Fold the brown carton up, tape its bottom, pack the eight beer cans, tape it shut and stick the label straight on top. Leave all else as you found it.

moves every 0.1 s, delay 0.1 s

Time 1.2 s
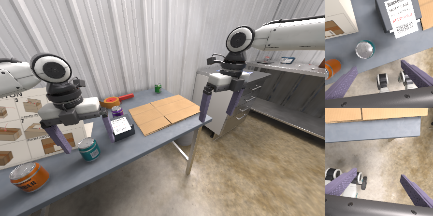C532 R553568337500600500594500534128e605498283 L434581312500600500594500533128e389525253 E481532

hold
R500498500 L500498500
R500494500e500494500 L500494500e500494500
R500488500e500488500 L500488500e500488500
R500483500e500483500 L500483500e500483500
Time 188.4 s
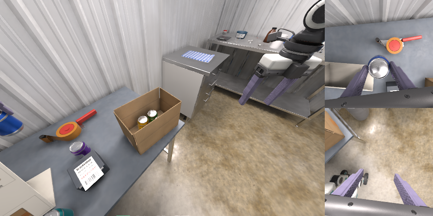C546 R588573326500600500600500501090e623536267 L365573307486599510560500580065e361535231 E500546

L566501515499504499500
L567501515500504499500
L566500514500503499500
L565500514500503499500
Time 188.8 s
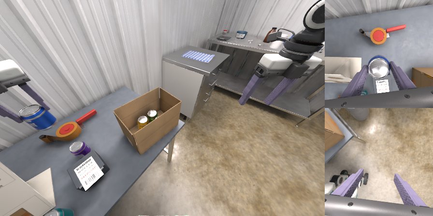C546 R588573326500600500600500501090e623536267 L390574313487599510564501577065e364535245 E500546

L565500514500503499500e516483537
L565500514500503499500e520479539
L564498514500503499500e525486542
L565500514500503499500e530485542
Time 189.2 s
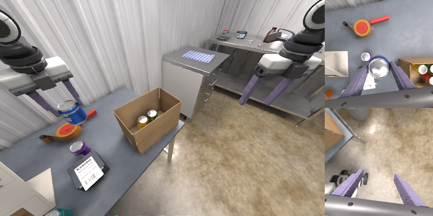C546 R588573326500600500600500501090e623536267 L418574319488599510567501574065e373529264 E500546

L564500514501503500500e534482540
L564499513501503500500e537481537
L564499514500503499500e543483536
L564499515500503499500e547487534
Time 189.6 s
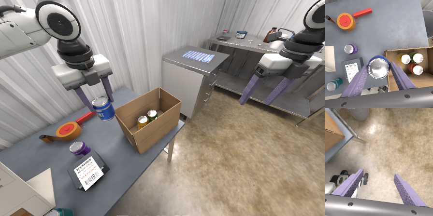C546 R588573326500600500600500501090e623536267 L449574326488599510571501571065e390521281 E500546

L563499515501503500500e550493531
L563500514501503500500e553495527
L562501514501503499500e554496522
L548501511501502499500e541498514
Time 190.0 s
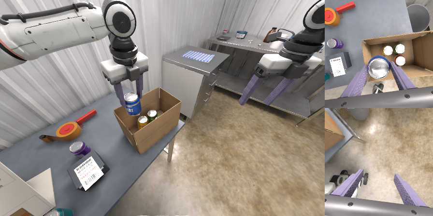C546 R588573326500600500600500501090e623536267 L473574332489599511573501568065e414519293 E500546

L522500505e519500506
Le503500501
L498499500
hold
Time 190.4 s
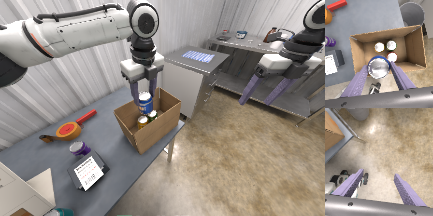C546 R588573326500600500600500501090e623536267 L479575333489599512574500568065e419519295 E500546

L500513501
L500538501
L499557500
L500563500e497529503
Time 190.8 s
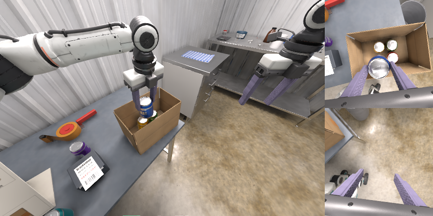C546 R588573326500600500600500501090e623536267 L479589333489599512574500568065e418526296 E500546

L500557500e499524502
L500547500500501500500
L500539500
L500537500
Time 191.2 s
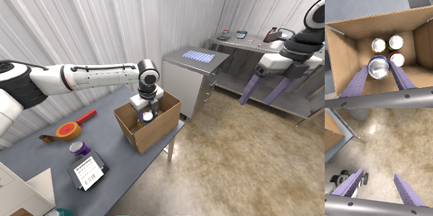C546 R588573326500600500600500501090e623536267 L479611333489599512574500567065e418536297 E500546

L500535500
L500532499
L500529499
L500526500e504511500
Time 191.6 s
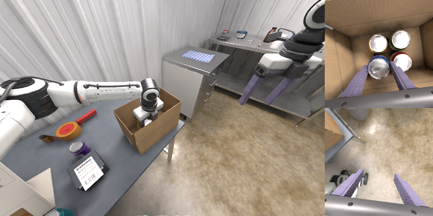C546 R588573326500600500600500501090e623536267 L479628333489599512574500567065e419545297 E500546

L500519500
L500508500
L500505500
hold
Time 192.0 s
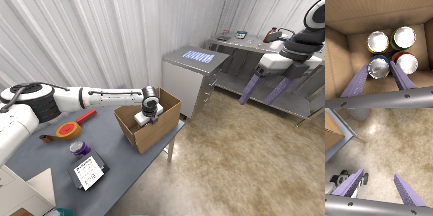C546 R588573326500600500600500501090e623536267 L479631333489599511574501567065e419546297 E500546

hold
hold
L500501500500500500510
L500501500500500500507
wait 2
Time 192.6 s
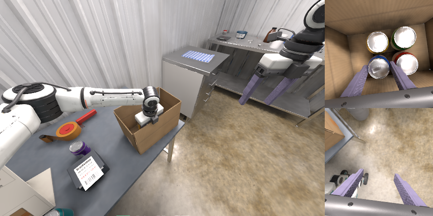C546 R588573326500600500600500501090e623536267 L479631333489599511574501567068e420547297 E500546

L500500500
hold
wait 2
R486500504500498500500e495494507 L500485500e499500500
R461500512500493500500e485484520 L500458500e495479501
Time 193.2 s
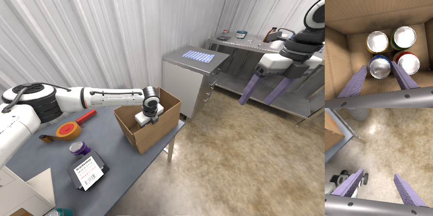C546 R585573326500600500600500502090e622535268 L479629333489599511574501567072e419547297 E500546

R443500518500490500500e476475527 L499440501e494464500
R438500520500490500500e469474531 L499434500e495463500
R439499520500491500500e464483533 L499435499e496468497
R439499520501490500500e459491533 L497435499e496468497
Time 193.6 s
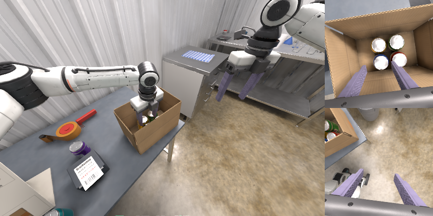C546 R557572335500600499598500518090e608526282 L479598333489599512574500567072e417532297 E500546

R438501519501490501500e455495531 L487440496499500500500e487470493
R438501519500490501500e451494528 L472447491499500499500
R438500520500490500500 L457462485498501499500
R438499520501490500500 L445480482498501499500
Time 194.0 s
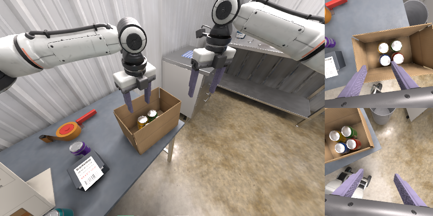C546 R533573343500600499595500531090e586523294 L468579329491599511575500567072e406521291 E500546

R439501520501490500500 L439493480497501499500
R439504519501490501500 L438499479497501498500
R451518515501491501500 L438501479497501498500
R472541510 L438501479497501499500e456507456
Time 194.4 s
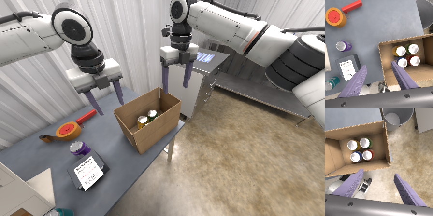C546 R507578351500600499589500546090e561524299 L438577319495600508576499565072e383525275 E500546

R489544505501498500500 L439501479497502499500e461507453
R498524502 L439500480e466508451
L438500479497501499500
L438500479497501499500
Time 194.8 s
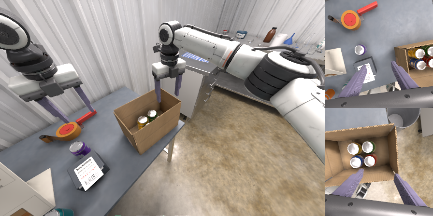C546 R505588351501600500588500547090e559530300 L414577311497600505577499563072e368529254 E500546

L438501480497501499500
L438501480498501499500
L438500479498501499500
L438500479497502499500
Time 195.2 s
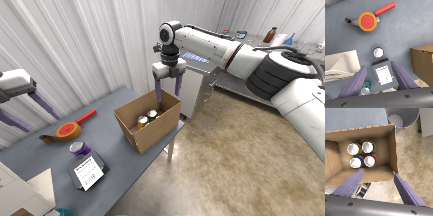C546 R505588351500600500588500547090e559530300 L387578302500600502578499562072e362533234 E500546

L453500485
L478500493
L495500499
hold
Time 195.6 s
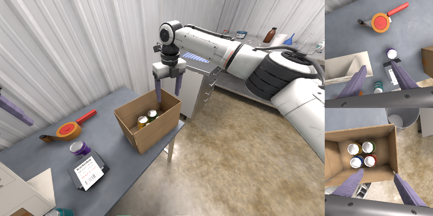C546 R505588351500600500589500547090e559530300 L374578297500600500579500561072e361535227 E500546

hold
hold
hold
B500500505
B500500515
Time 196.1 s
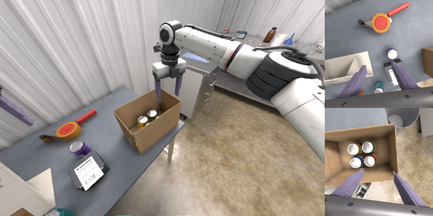C546 R505588351500600500589500547090e559530300 L375578297500600500579500561072e361534228 E500546

B500500526
L499500499 B500500536
R499500500 B500500545
R499500500 B500500554
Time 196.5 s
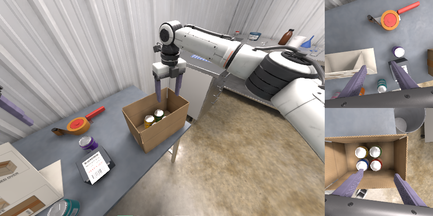C546 R505588351500600500589500547090e559530300 L374578297500600500579500561072e361535228 E500546

L499500499 B500500562
R499500500 B500500568
R499500500 B500500573
B500500576
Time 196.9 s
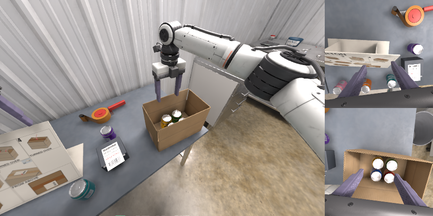C546 R505588351500600500589500547090e558530300 L374578297500600500579500561072e361535227 E500546

B500500578
B500500579
B500500578
B500500575
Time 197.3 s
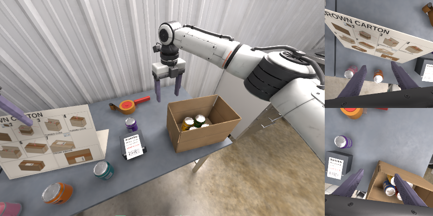C546 R505588351501600499589500547090e558530300 L374578297500600500579500561072e361535227 E500546

B500500571
B500500566
B500500560
B500500552
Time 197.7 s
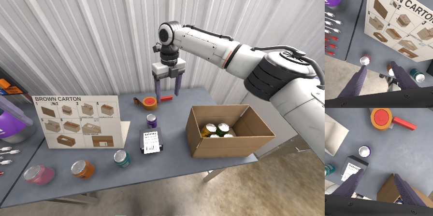C546 R505588351501600500589500547090e558530300 L374578297500600500579500561072e361535227 E500546

B500500544
R501500500 B500500534
L501500501 B500500524
R501500500 B500500513
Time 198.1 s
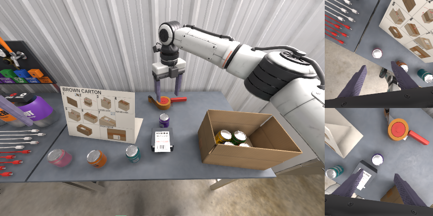C546 R505588351501600500588500547090e559530300 L374578297500600500579500561072e361535227 E500546

R501500500 L501500501
L501500501
R501500500
hold
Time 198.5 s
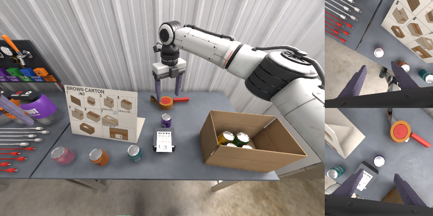C546 R505588351500600500589500547090e559530300 L375578297500600500579500561072e361534228 E500546

hold
R500519501 L500525501500500500518
R500538503 L500550503
R500547502 L500562502
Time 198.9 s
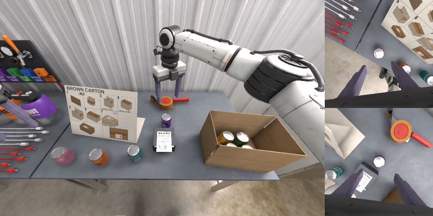C546 R505596352500600500589500546090e559534301 L375588298500600500579500561076e361535226 E500546

R500546501 L500562501
R500546500 L500561500
R500543500e500519498 L500557500
R500527500 L500535500
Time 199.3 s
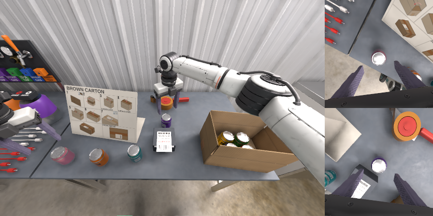C546 R505616352501600500589500547090e559544300 L375615298500600499579501561090e361537226 E500546

L500511499
R500499500
L500499500
hold
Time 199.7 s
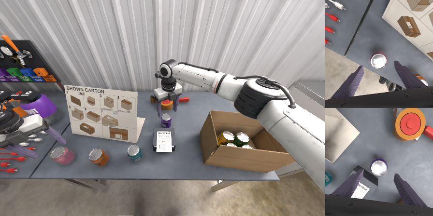C546 R505618352500600500588500547090e559545300 L375618298500600500579500561090e361537225 E500546

hold
hold
R500499501
hold
hold
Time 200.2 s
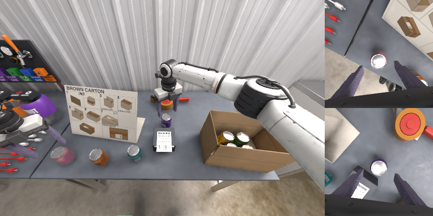C546 R505617352500600500589500546090e559545300 L375618298500600500579500561090e361537226 E500546

hold
R499514502 L499514500
R498526505 L498527500
R498528504 L498527501
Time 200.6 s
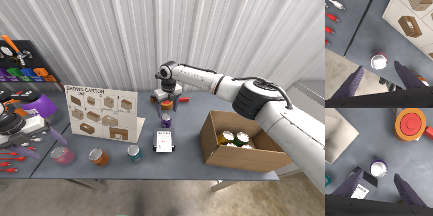C546 R505623353500600499589500547090e556548300 L374623298500600500579500561090e361538227 E500546

R499521502 L499520501
R500518500 L500518499
R500516500 L500517499
R500511500 L500510500
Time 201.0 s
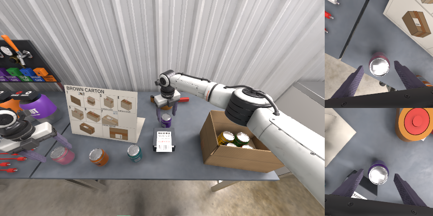C546 R504631354500600499589500546090e554552299 L374632298500600500579500561090e361539229 E500546

hold
L500500500
hold
R500500501500500500468 L500500500500500500468
hold
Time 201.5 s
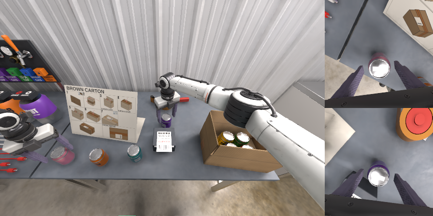C546 R505632354500600500588500547090e554553299 L374633298500600500579500561090e361539229 E500546

hold
hold
hold
hold
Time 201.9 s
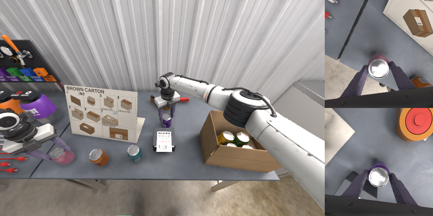C546 R504632354500600500588500547065e553553299 L374632298500600500579500561065e361539229 E500546

R500495500 L500495500
R500473500500500500490 L500471500500500500490
R500447500e511472504 L500444501
R500433500e509465504 L500431500
R500434499e506465502 L500429500
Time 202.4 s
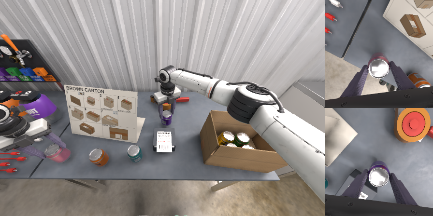C546 R505618354500600500589500547065e557543300 L374617298500600500579500561065e361537225 E500546

R500436499 L501430500
R502435499500501500500 L504431502500501500500
R510438497500502500500 L517437505500505500500
R520443493500503500500 L532445509500510500500
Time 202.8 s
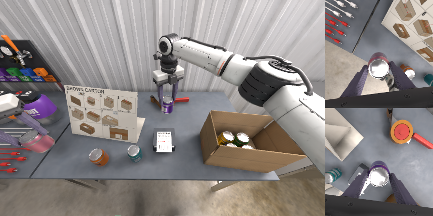C546 R506586353500600500589500545065e558530300 L377584299500600500581500559065e361535228 E500546

R536457488500506500500e537479495 L548463513500515500500e506490535
R550472483500508500500e553489492 L559480516500518500500
R559487480499509500500e561498487 L565491518500520500500
R561496479499510501500e562502482 L567497519500520500500
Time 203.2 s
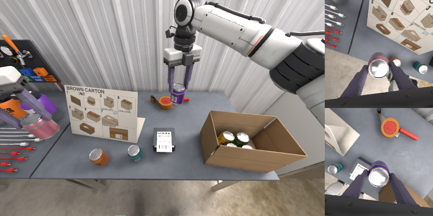C546 R522573348500600501593499537065e579524297 L397574305499600500592500540065e364531245 E500546

R562500479499510500500e558500477 L566500518500520499500
R561501479499510500500e554497472 L566500518500520499500
R561501479499510500500e550498469 L566499518500521499500
R562500479499510500500 L566499518500521500500
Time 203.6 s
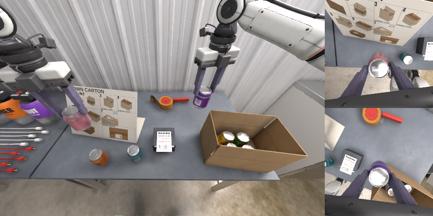C546 R549572339500600501597500523065e603523285 L426573313500600499600500510065e376527267 E500546

R562501478499510500500 L566500518501520500500
R561500479499510499500 L565499518501520499500
R560500479500510499500 L565499518500520499500
R556499480500509500500 L566499519500520499500e554493533
